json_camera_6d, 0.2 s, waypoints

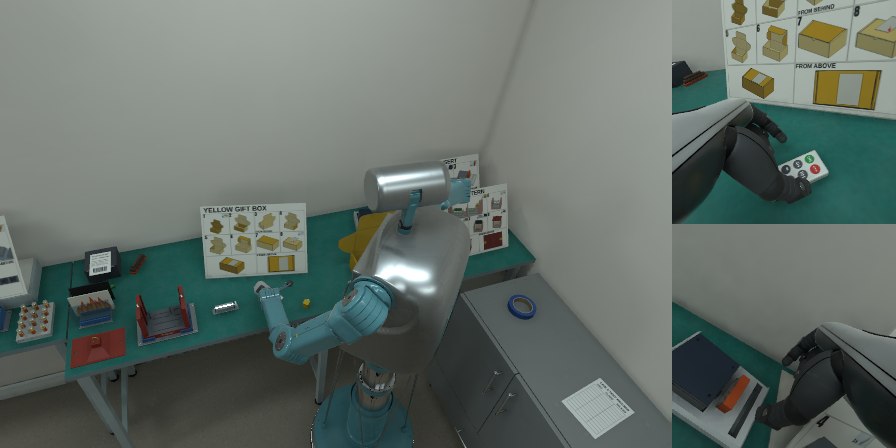R 238 -107 2119, -9 71 70, -12 -70 70, 41, tips 15 8 124, 15 85 125, 6 44 74. L -251 277 1781, 24 41 88, 78 46 -43, 38, tips 15 -11 124, 16 -83 125, 6 -44 74. Base. Camera 1472, 6 -73 -68
{"right": {"position": [0.238, -0.107, 2.119], "rotation": [-0.989, 0.019, -0.143, -0.115, -0.701, 0.704], "gripper": 0.041, "thumb": [0.015, 0.008, 0.124], "index": [0.015, 0.085, 0.125], "middle": [0.006, 0.044, 0.074]}, "left": {"position": [-0.251, 0.277, 1.781], "rotation": [0.579, -0.787, 0.211, 0.778, 0.457, -0.432], "gripper": 0.038, "thumb": [0.015, -0.011, 0.124], "index": [0.016, -0.083, 0.125], "middle": [0.006, -0.044, 0.074]}, "base": [0.000, 0.000, 0.000]}

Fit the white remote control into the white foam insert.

{"right": {"position": [0.238, -0.107, 2.119], "rotation": [-0.989, 0.019, -0.144, -0.115, -0.701, 0.704], "gripper": 0.041, "thumb": [0.015, 0.007, 0.124], "index": [0.015, 0.085, 0.125], "middle": [0.006, 0.044, 0.074]}, "left": {"position": [-0.253, 0.283, 1.786], "rotation": [0.578, -0.788, 0.213, 0.780, 0.456, -0.429], "gripper": 0.038, "thumb": [0.015, -0.010, 0.124], "index": [0.016, -0.083, 0.125], "middle": [0.006, -0.044, 0.074]}, "base": [0.000, 0.000, 0.000]}
